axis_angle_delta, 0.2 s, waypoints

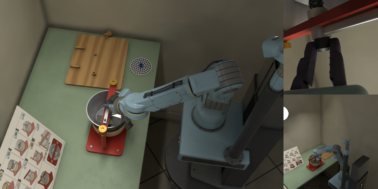R 508 174 206, 64 -35 -68, 47 88 0, 20. Base. Camera 324 932 1473, 4 -55 -84, -99 -13 4

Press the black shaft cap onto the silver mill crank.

position: 0.3 -0.2 -1.2; rotation: 0.79 -0.17 -0.59 0.4; gripper: 0.0
base: 0.0 0.0 0.0
